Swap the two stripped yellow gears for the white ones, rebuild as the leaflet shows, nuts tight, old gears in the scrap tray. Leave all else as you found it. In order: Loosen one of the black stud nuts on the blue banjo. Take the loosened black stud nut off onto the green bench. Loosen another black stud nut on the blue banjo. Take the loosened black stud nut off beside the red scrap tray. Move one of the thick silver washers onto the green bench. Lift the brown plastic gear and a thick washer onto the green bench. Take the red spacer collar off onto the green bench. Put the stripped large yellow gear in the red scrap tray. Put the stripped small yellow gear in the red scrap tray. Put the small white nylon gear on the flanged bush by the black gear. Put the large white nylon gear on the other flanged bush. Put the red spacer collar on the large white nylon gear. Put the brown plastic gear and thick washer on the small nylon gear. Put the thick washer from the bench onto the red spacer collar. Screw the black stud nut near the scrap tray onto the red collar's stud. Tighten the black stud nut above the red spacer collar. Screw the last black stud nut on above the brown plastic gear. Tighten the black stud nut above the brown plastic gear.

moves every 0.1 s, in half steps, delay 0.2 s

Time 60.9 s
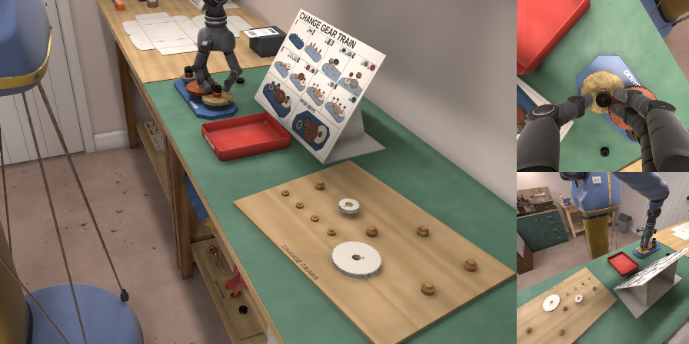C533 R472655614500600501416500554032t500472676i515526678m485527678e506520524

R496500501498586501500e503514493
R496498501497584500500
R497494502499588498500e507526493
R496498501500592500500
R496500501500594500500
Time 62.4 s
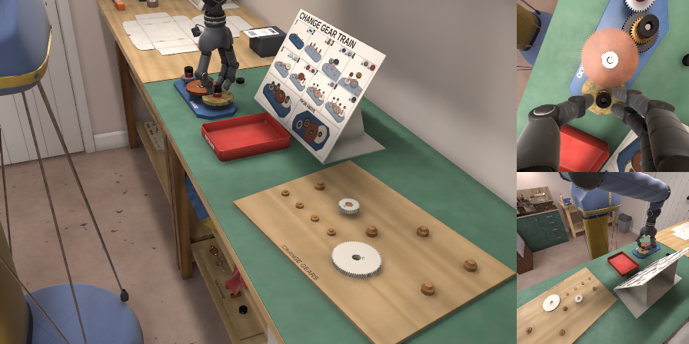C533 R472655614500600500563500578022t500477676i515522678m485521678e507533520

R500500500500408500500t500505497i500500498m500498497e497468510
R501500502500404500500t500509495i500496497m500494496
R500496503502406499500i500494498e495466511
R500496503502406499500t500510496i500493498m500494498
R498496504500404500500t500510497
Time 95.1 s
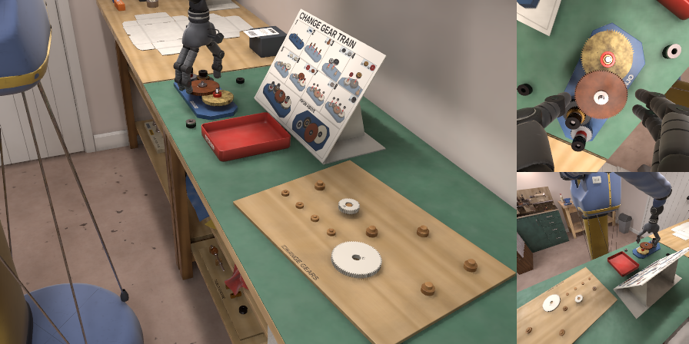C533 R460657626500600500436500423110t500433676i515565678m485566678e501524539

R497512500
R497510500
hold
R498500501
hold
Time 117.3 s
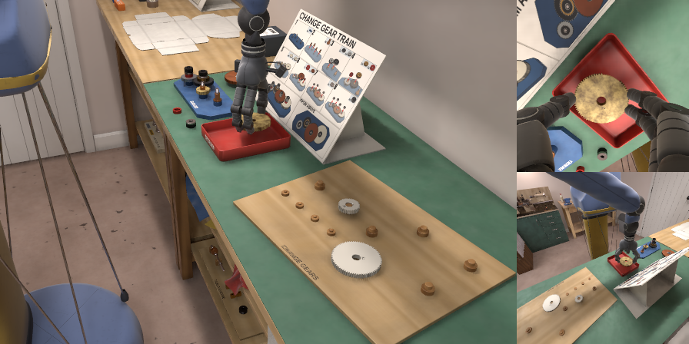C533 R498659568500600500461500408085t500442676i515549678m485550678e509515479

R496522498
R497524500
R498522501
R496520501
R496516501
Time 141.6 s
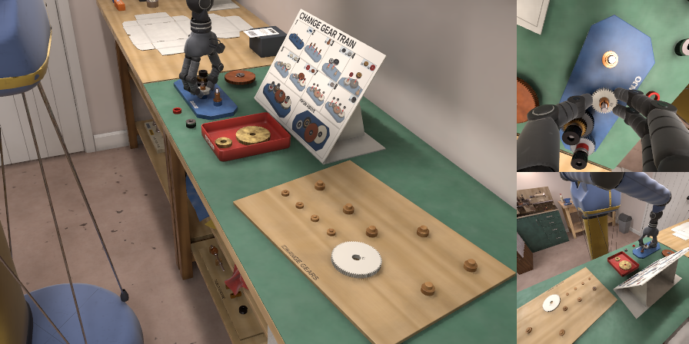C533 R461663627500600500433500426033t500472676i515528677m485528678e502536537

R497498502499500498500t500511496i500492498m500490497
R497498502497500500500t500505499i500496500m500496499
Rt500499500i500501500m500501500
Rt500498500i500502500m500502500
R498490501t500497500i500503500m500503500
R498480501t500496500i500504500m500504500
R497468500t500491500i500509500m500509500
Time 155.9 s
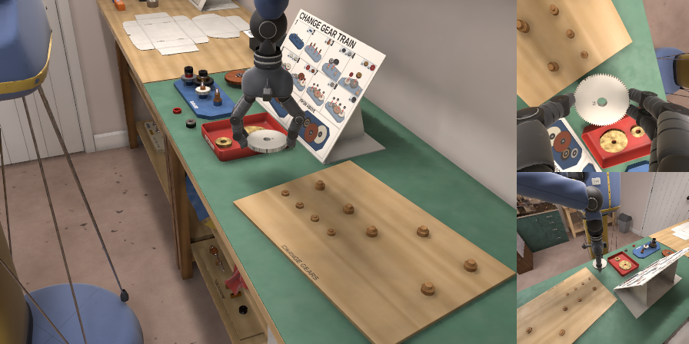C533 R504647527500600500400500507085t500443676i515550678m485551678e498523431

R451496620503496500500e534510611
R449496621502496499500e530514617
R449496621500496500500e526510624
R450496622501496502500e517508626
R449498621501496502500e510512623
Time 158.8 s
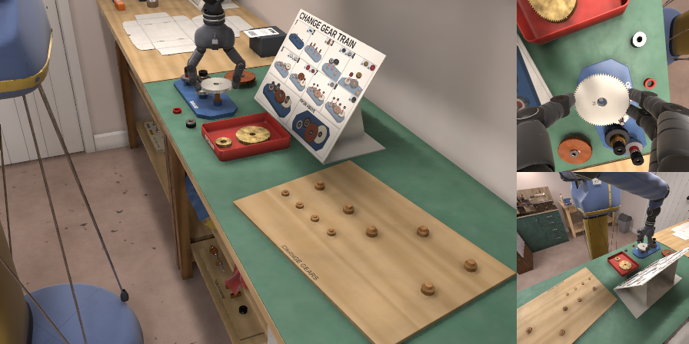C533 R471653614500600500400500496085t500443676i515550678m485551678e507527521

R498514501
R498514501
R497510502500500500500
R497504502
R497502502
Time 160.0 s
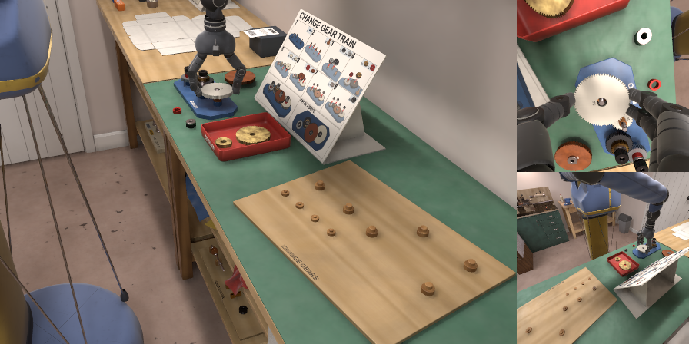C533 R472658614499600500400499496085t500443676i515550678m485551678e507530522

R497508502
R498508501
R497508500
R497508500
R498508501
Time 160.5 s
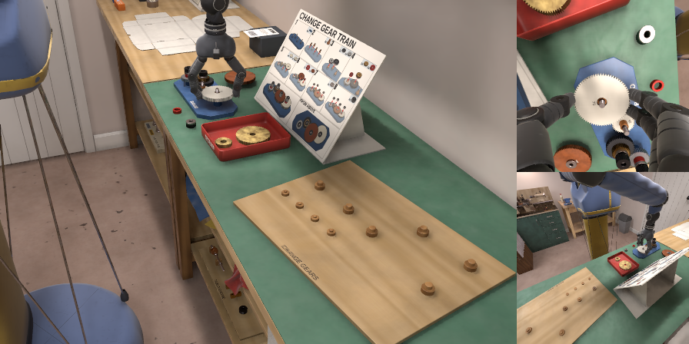C533 R472660614499600500400499496085t500443676i515550678m485551678e507532522

R497508502
R497508502
R498508501
R498508501
R498498501
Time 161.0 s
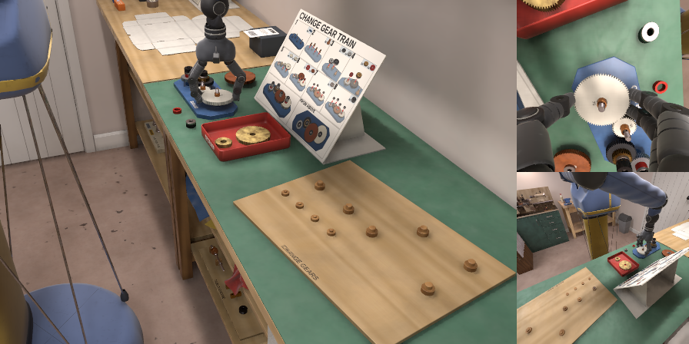C533 R472663614499600500400499496085t500443676i515550678m485551678e506534522

hold
hold
R497498500
hold
hold
hold
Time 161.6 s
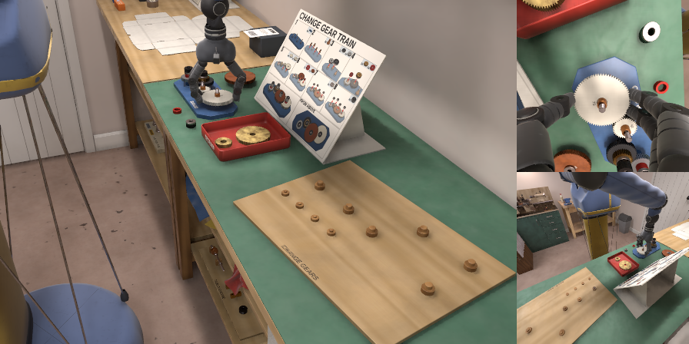C533 R472663614500600500400500496085t500443676i515550678m485551678e506534522

Rt500510502i500493501m500492501
Rt500495505i500508504m500508504
Rt500478504i500527503m500526503
Rt500468499i500532500m500531500
Rt500474496m500523497
Ri500515496m500514497
Rt500494498i500509497m500510498
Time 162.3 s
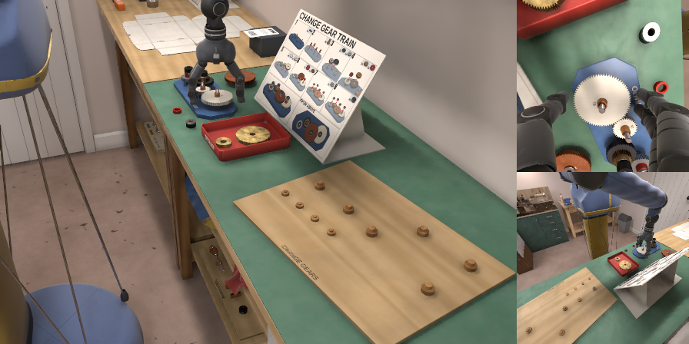C533 R472663614499600500400499496139t500417680i515579681m485578681e506534522

hold
Rt500501499i500499499m500499499
R497492502t500511500i500489500m500488500
R497482502t500512500i500488500
R498468501t500511500i500489500m500489500
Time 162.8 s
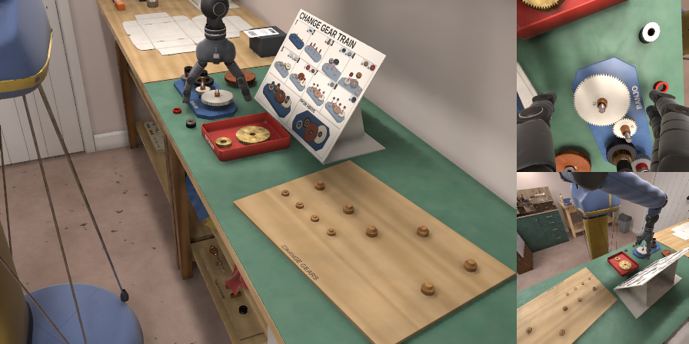C533 R472663614499600500400499496152t500410677i515587678m485587679e506534522

R498456501t500508500i500489500m500490500
R497450502t500506500i500489500m500489500
R496452501t500506500i500489500m500490500
R483458497497514500500t500506500i500489500m500489500
R463464493497532500500t500507500i500488500m500489500e495470511
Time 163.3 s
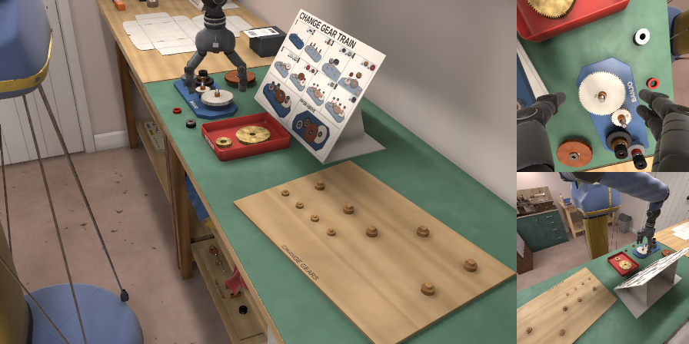C533 R471653614500600501400500496119t500426677i515567678m485568679e507527521

R436478487498546501500t500508500i500488500m500489500e493460517
R414490483498556501500t500509500i500488500m500489500e492484523
R406510482498560501500t500509499i500488494m500489498e495528524
R412528480498564501500t500509499i500488489m500488492e494542526
R431546486498560501500t500509500i500487484m500488487e490520537
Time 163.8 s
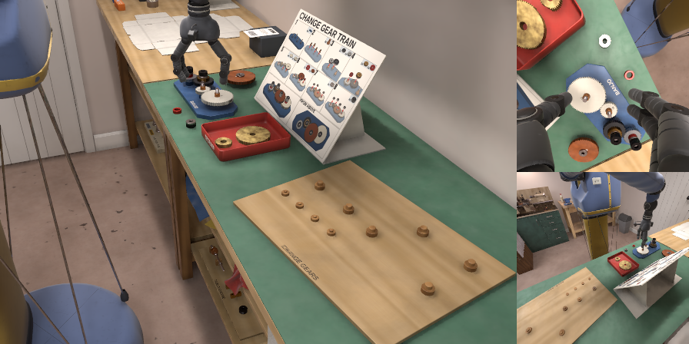C533 R456647611500600500406500535090t500438677i515549678m485552678e505523526

R455558493498552501500t500509500i500489488m500488485e491524531
R475556496500542500500t500512493i500490493m500489490e498542511
R489548498501532502500t500512488i500498498m500491495e504546495
R497534500501520502500t500512484i500497499m500498498e501536494
R497522500500508500500t500511488m500497499
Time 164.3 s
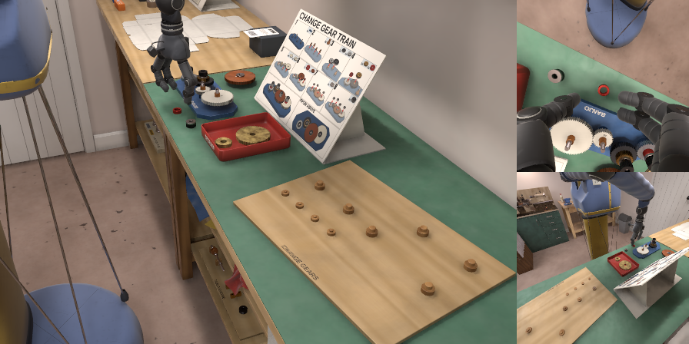C533 R443661608500600500434500576053t500455673i515530660m485532661e503532533

R497508500t500509494
R498502501t500503502i500498499m500497499
Rt500505502i500491497m500491497
Rt500499499i500499500m500500501
Rt500501498i500502501m500502501
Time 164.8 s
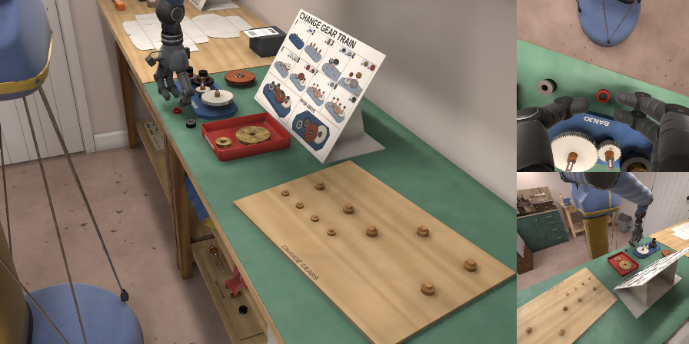C533 R443666608500600500439500579036t500469660i515528659m485527659e503535533

R497506500
R496518501m500502500
R496524501
R497522502
R498518501
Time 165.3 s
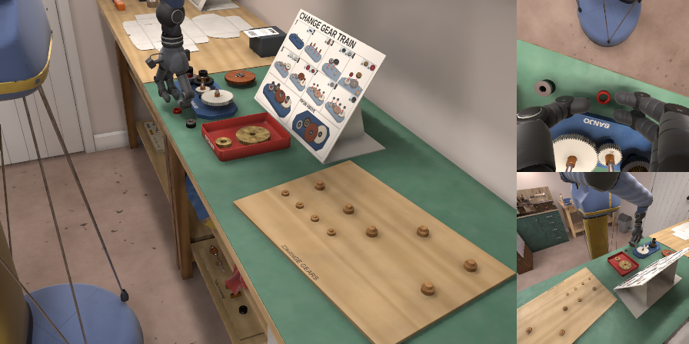C533 R442669608500600500439500579035t500470659i515527660m485527660e503538533

R497514500
R497508500
hold
hold
Rt500502499m500499500
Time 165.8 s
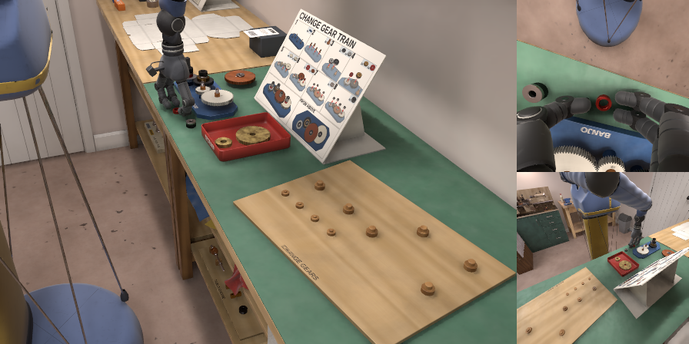C533 R442673608500600500439500579035t500470659i515528660m485528660e503541533

Rt500510499i500491500m500491500
Rt500513500i500488500m500488500
Ri500488500m500488500
Rt500507500i500495500m500495500
Rt500496499i500500499m500499499
Rt500497498i500498498m500498498
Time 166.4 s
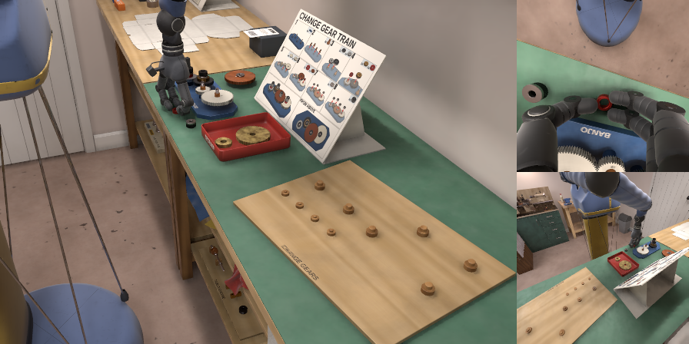C533 R442673608500600500439500579015t500481660i515518661m485518661e503541533

Rt500500497i500496497m500496497
Rt500505498i500494498m500494498
Ri500495499
hold
R497492502
R497480502
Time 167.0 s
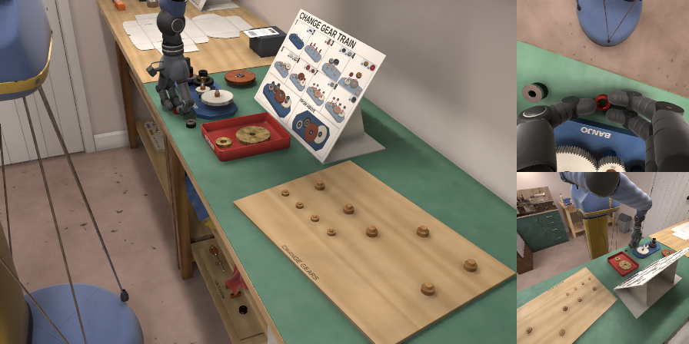C533 R442673608500600500439500579015t500479658i515516660m485516660e503541533

R498468501499496498500
R500458500499486498500
R507446503500476500500
R516432505500468500500e505436484
R540432511500462500500e503430480
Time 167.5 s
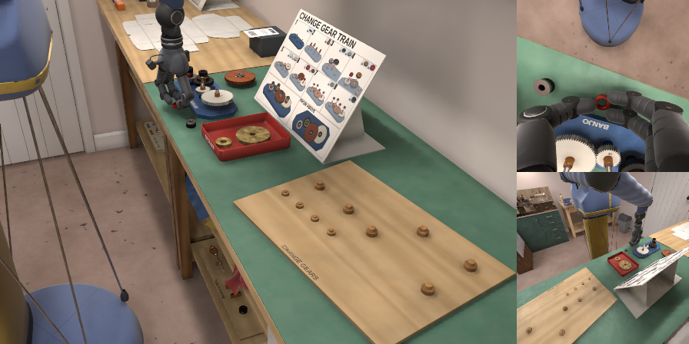C533 R443665608500600500433500575015t500479659i515516660m485515660e504533532

R564442518500456500500e505436472
R578462520500456500500e507454468
R580484519500460500500e504474478
R572498517500466500500e503484483
R561498515500470500500e502492489
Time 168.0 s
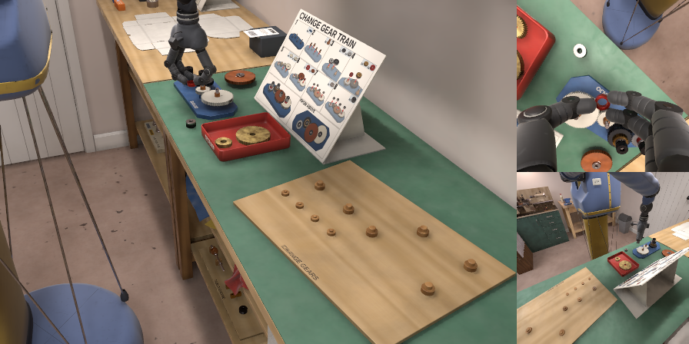C533 R459651611500600500410500544015t500478659i515516660m485515660e505518526

R543504511499476498500e503500493
R525516507500484497500e500504503
R508520504502492499500e502512499
R501514502
R498508501
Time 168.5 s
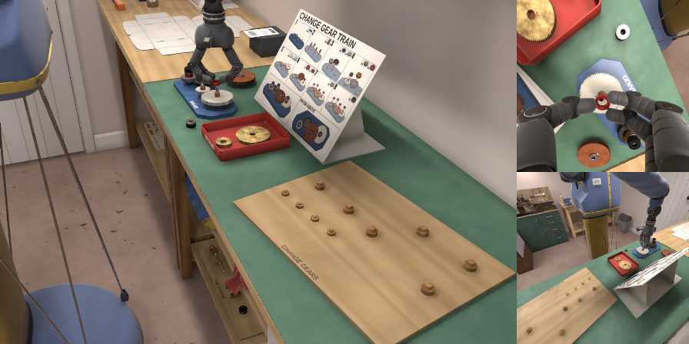C533 R472653614500600500403500522015t500478659i515516660m485515660e505517525

hold
hold
hold
R496502505499498498500
R496504508
R497508507
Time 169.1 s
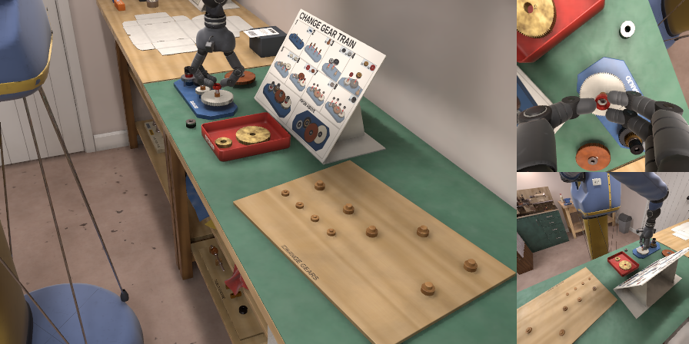C533 R472655614500600500402500522015t500478659i515516660m485515660e505518526

R498512504
R497512500
R497510500
R497506502
R497502502
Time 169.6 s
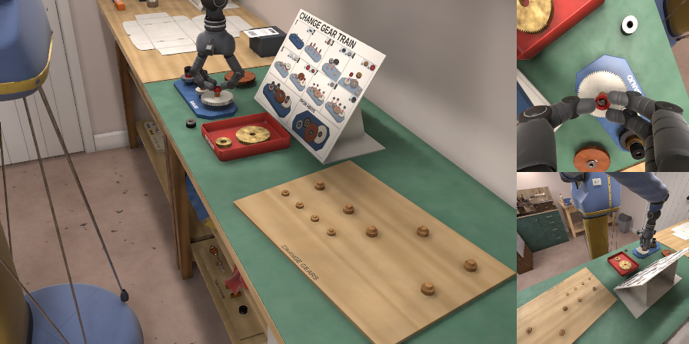C533 R472658614500600499402500521015t500478659i515516660m485515660e505521527

hold
hold
R497500500
R496502501
R496504501
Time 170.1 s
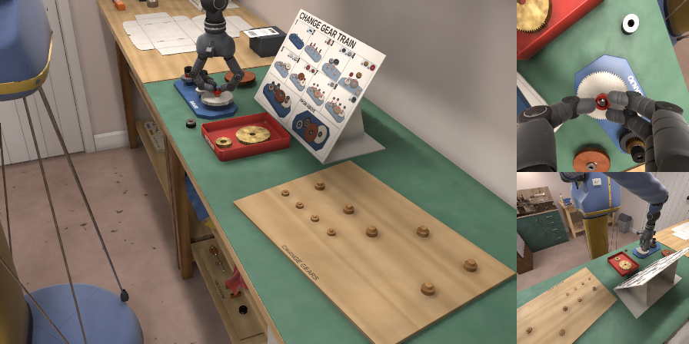C533 R472659615500600499402500521015t500478659i515516660m485515660e505521527

R497508502
R497510502
R497508502
R498508501
R498510501
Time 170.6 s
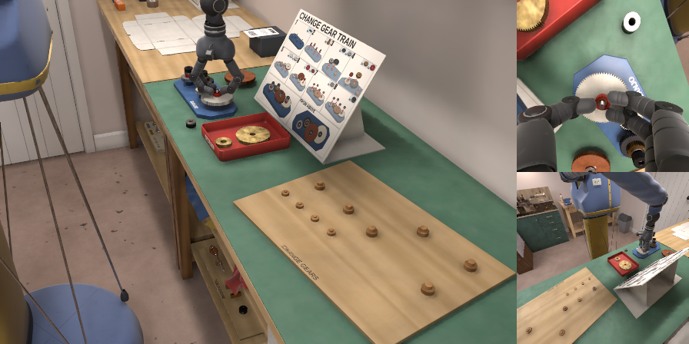C533 R472662614500600499402500521015t500478659i515516660m485515660e505523528

R498498501
hold
hold
hold
hold
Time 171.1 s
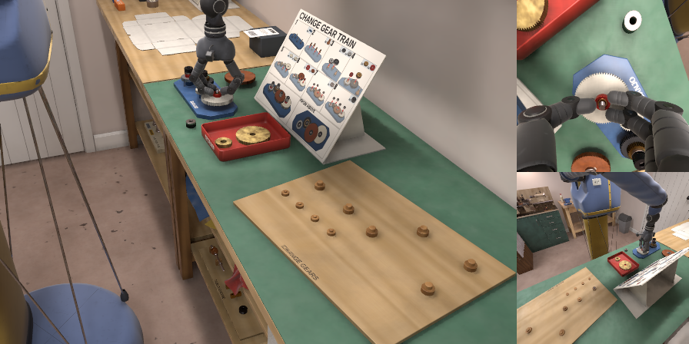C533 R472662614500600499402500521015t500478658i515516660m485515660e505524527

hold
R497498502503500500500i500496498m500498499
Rt500502499i500499499m500499499
Rt500499500i500501500m500501500
R497496502t500498500i500502500m500502500
R497490502t500496500i500504500m500504500
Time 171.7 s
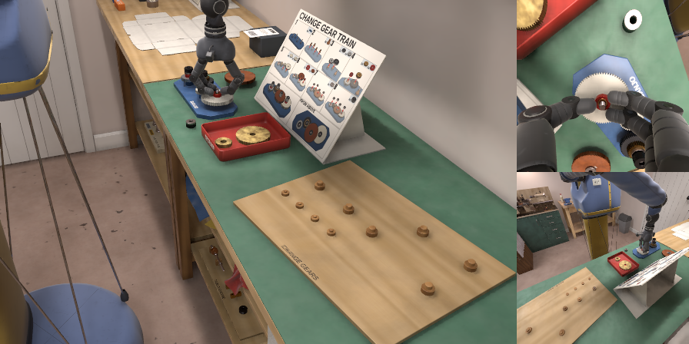C533 R472662614500600501402500521015t500479658i515516660m485515660e505524526

R497482500t500493500i500509500m500510500
R497472500t500486501i500516500m500516500
R498462501t500491500i500513500
R502462513
R505468528498498501500t500499500
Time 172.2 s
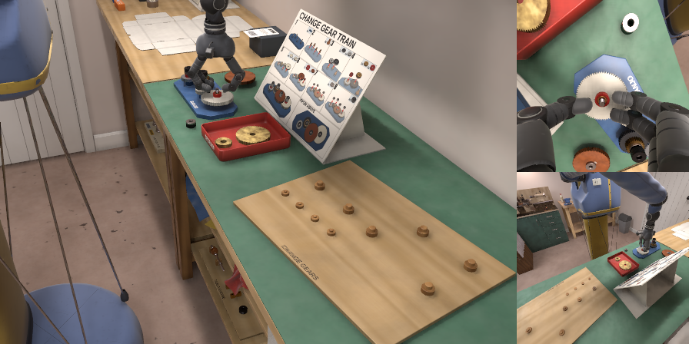C533 R472657615500600501402500521039t500467659i515529660m485528660e505520525

R510482552498496501500
R519490575500496500500e481496556
R525496593500494500500
R528496603500494497500
R526498604500494497500
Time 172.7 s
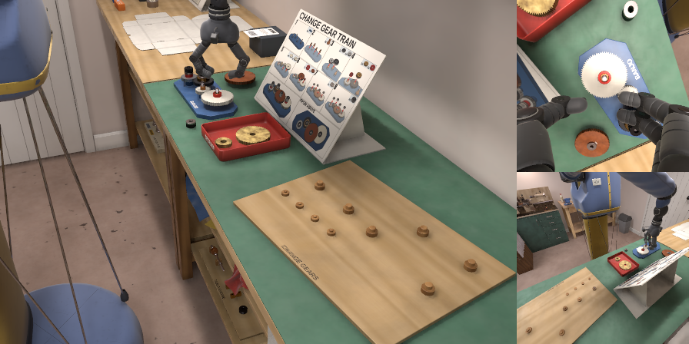C533 R476652628499600500402499518046t500465659i515533660m485533660e501518537

R526498597502494499500
R523498590502494499500e462506574
R520500579502494499500e463510569
R517508564e471522553
R512520548503498498500e476524542
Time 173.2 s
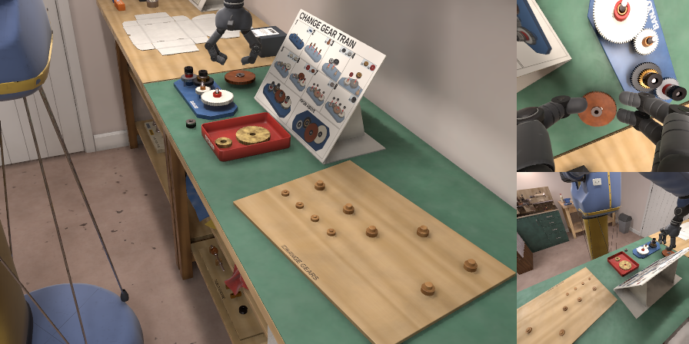C533 R484652655499600500401499512046t500465659i515533660m485533660e491520558

R507530527502496496500e484526529
R501530509
R498522501502500499500
R497514500
R499504498
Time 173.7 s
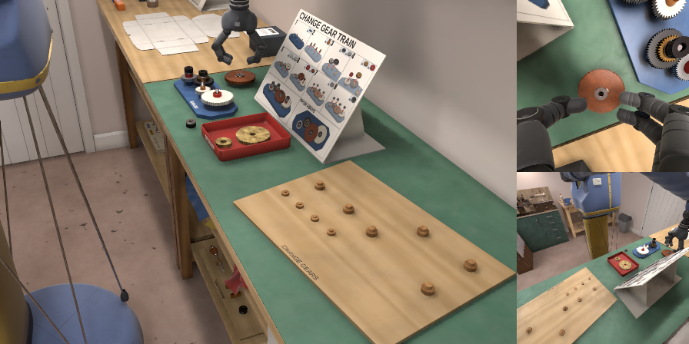C533 R487658664500600500400500510046t500465659i515533660m485533660e487526566

hold
hold
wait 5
R499496498
hold
hold
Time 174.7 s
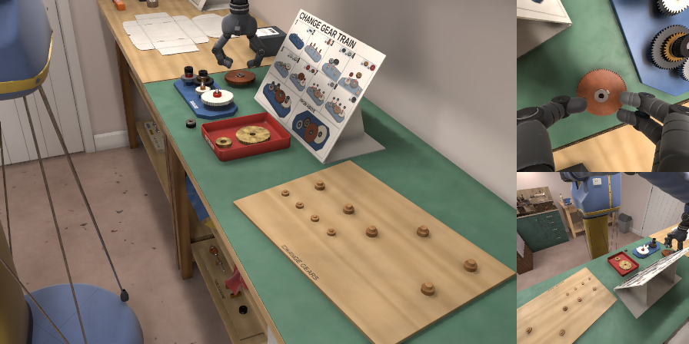C533 R487660664500600501400500510046t500465659i515533660m485533660e488526565

hold
Rt500498502i500502502m500503502
Rt500487512i500514512m500515512
Rt500466519i500535519m500535519
Rt500457515i500542515m500542515
Rt500463506i500535506m500534506
Rt500476498m500518500
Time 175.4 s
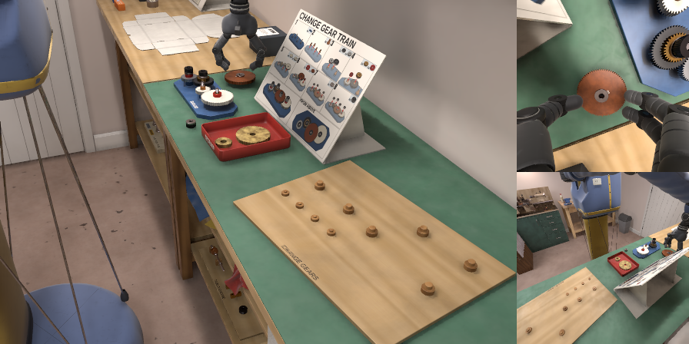C533 R487660664500600501400500510097t500440676i515560677m485560677e488526565

Ri500512498m500512498
hold
Rm500504499
R499506498t500509500i500492500m500491500
R498518497t500513500i500488500m500488500
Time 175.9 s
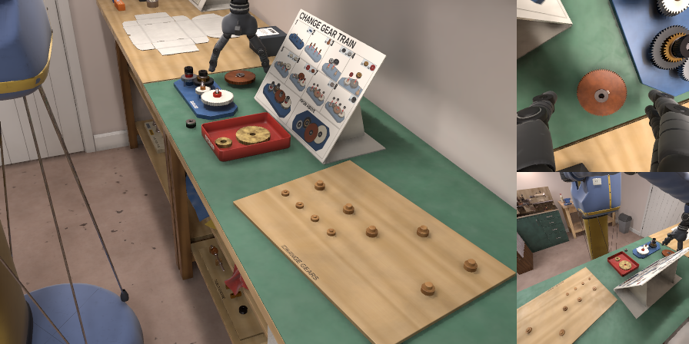C533 R487660664500600501400500510152t500408676i515590678m485590678e488526565

R496524498t500512500i500489500m500489500
R497522500t500509499i500490499m500490499
R497518500t500507500i500489500m500489500
R497514500t500506500i500491500m500496500
R497508500t500506500m500495500
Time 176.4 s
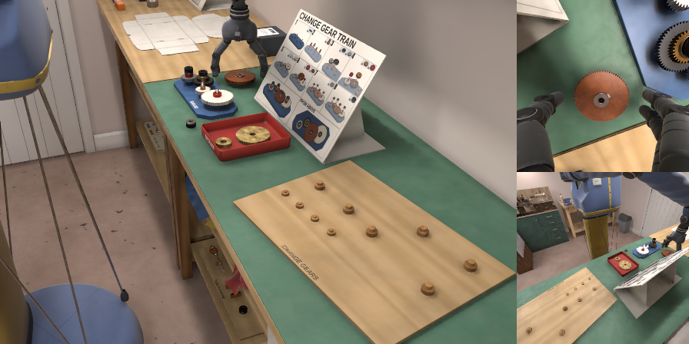C533 R487665664500600501400500510126t500425676i515574678m485573678e487531566

Rt500499501i500497500m500496500
Rt500513502i500486501m500484501
Rt500502500i500499500m500499500
Rt500512500i500493500m500493500
Rt500501498i500496499m500496499
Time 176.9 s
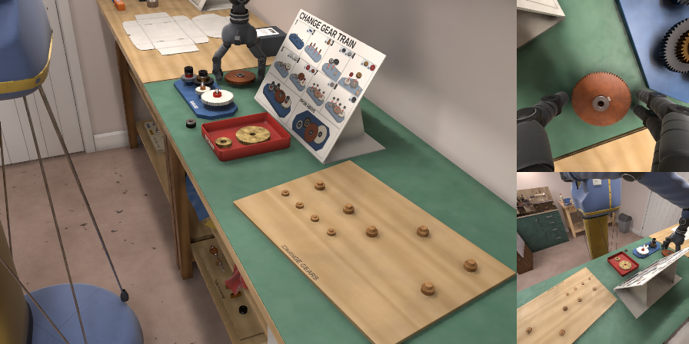C533 R487667664500600501400500510103t500435678i515561679m485561679e487532566

Rt500507499i500490499m500490499
Rt500496500i500502500m500501500
Rt500505500i500496500m500496500
Rt500512500i500492500m500492500
Rt500516499i500488499m500488499
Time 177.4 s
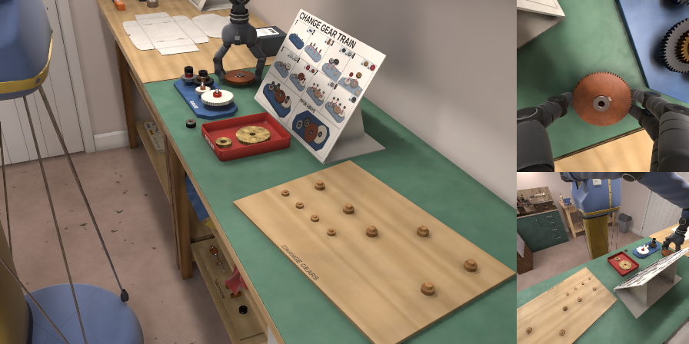C533 R487667664500600501400500510097t500437677i515557678m485557678e487532566

R500492500t500515499i500488499m500487499
R500480500t500515499i500487499m500487499
R497468500499498498500
R495460496499494498500
R490448490500492500500e505460489
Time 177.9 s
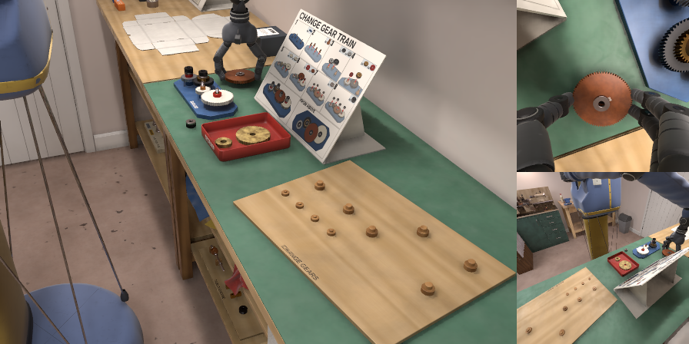C533 R487665664500600501400500510092t500441677i515554678m485555678e487529566

R485434479500490500500
R471432457500488500500
R451446432498486501500
R439466416498484501500
R434484412500484503500e526474444
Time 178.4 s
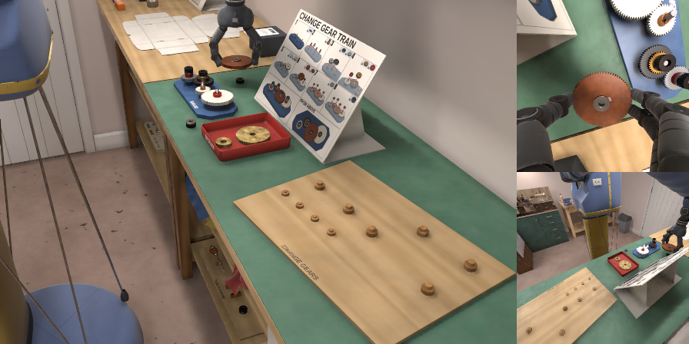C533 R482650657501600501400501500092t500440677i515554678m485555678e491516557

R437496417500484503500e522484452
R442498423498486501500
R449500433498488501500
R455500444498490501500
R468508459498492501500
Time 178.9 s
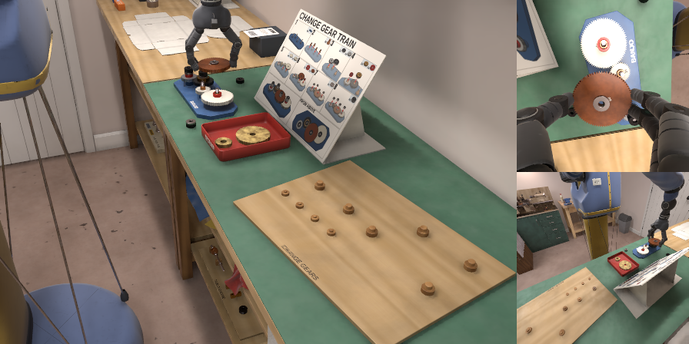C533 R465647634501600501401501486092t500440677i515554678m485555678e497510543

R481520477498494501500
R489524491
R494518499498498501500
R498508501
hold
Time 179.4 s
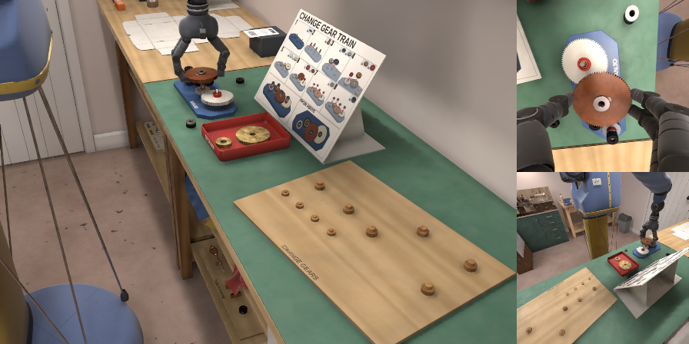C533 R459651627500600501402500480092t500440677i515554678m485555678e499513541

hold
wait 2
R497498502
hold
R497498502
hold
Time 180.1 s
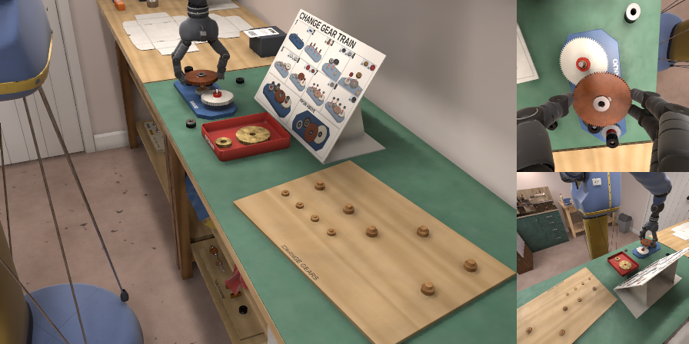C533 R459652627500600500402500480092t500440677i515554678m485555678e499514541

hold
R501500502
R503504500
R503508500
R500510500
R498510501
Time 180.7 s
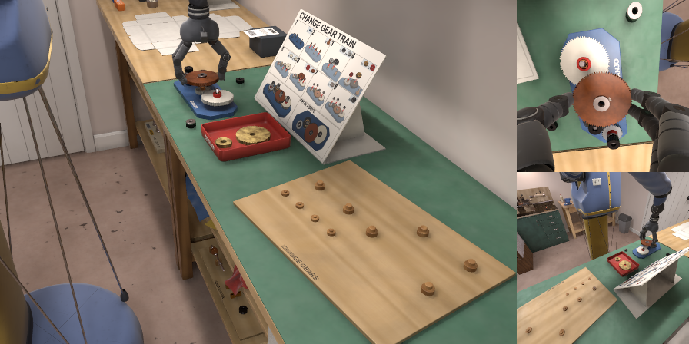C533 R460654627500600500402500480092t500440677i515554678m485555678e499515541

R497508502e497508507
R496504501e498500504
R496502501
hold
R498498501
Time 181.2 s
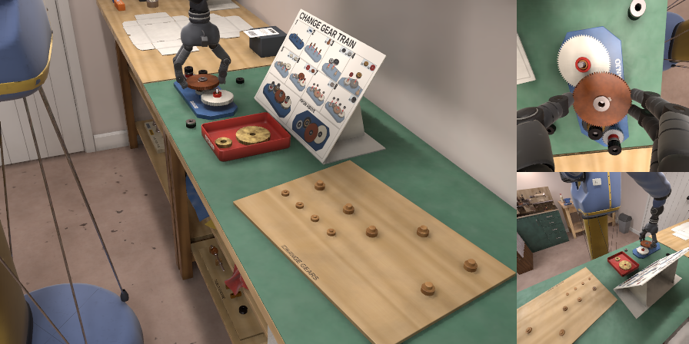C533 R460656627500600500402500480092t500440677i515554678m485555678e499516542

hold
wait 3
R499498498
R499502498
R497504500
R497502502
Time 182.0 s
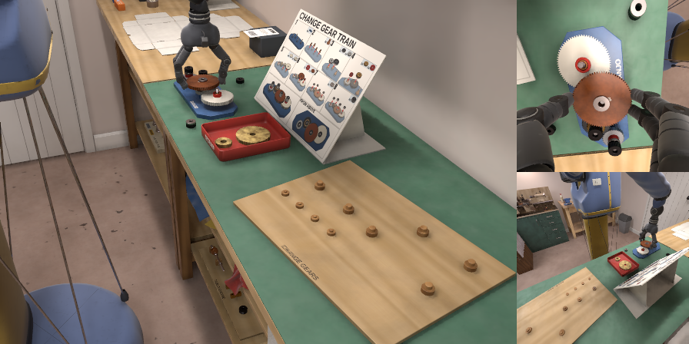C533 R460657626500600500402500480092t500440677i515554678m485555678e499516542

R498500504
R498500501
R497500500
R498502501
R498506501
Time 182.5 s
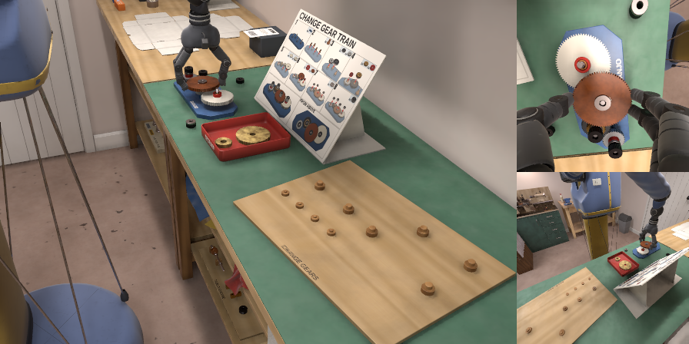C533 R460658627500600500402500480092t500440677i515554678m485555678e499517542

R498508501
R498510501
R498508501
R497506500
R497504500
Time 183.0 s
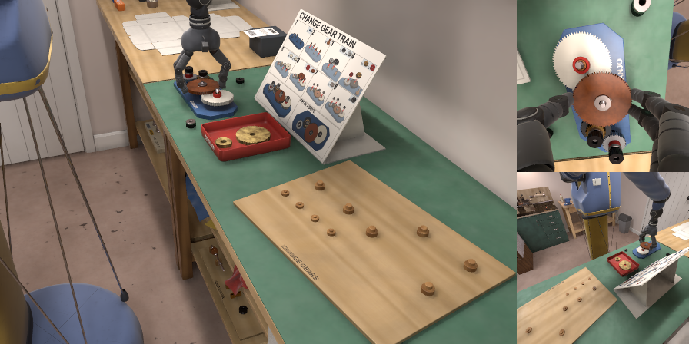C533 R460660627500600500402500480092t500441677i515554678m485555678e499519543

R498498501
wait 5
Rt500512500i500491500m500490500
Rt500505500i500496500m500496500
Rt500499500i500501500m500501500
R498496501t500498500i500502500m500502500
R498492501t500497500i500503500m500503500
R496484501t500496500i500504500m500504500
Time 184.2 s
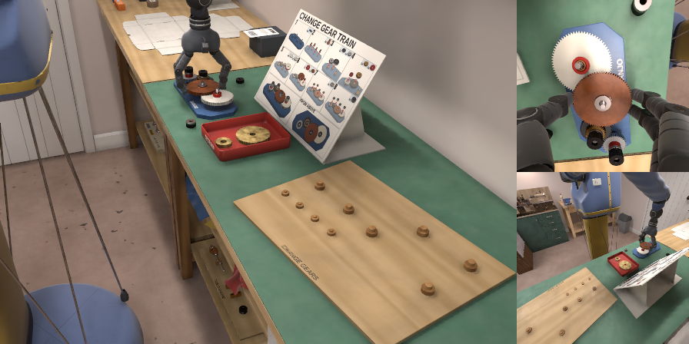C533 R460660627500600500402500480095t500439676i515556678m485556678e499519543

R496474501t500495500i500507500m500507500
R498464501t500498500m500505500
R498460501
R496462498i500501500
R497466485
